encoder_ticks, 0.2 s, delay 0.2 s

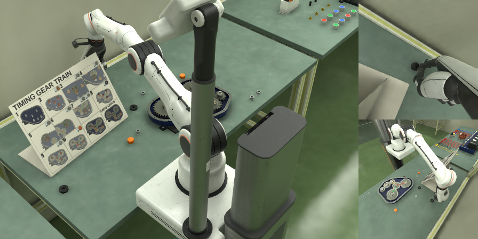R joints 15 68 37 -19 84 -35, 767 -149 68, -52 10 -85, 85 -4 -53, 0, tips 46 111 134, 41 156 172, 8 57 91, -14 54 83, -31 53 77. Torso joints 540. Base. Camera -576 793 1322, 50 -54 -67, -73 -68 0
2217,2821,2467,1827,3006,1645,0,46,111,134,41,156,172,8,57,91,-14,54,83,-31,53,77,540,0,0,2048

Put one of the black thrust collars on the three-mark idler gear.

2251,2831,2456,1844,3031,1614,0,46,111,134,40,157,172,8,57,90,-14,54,83,-31,53,77,540,0,0,2048
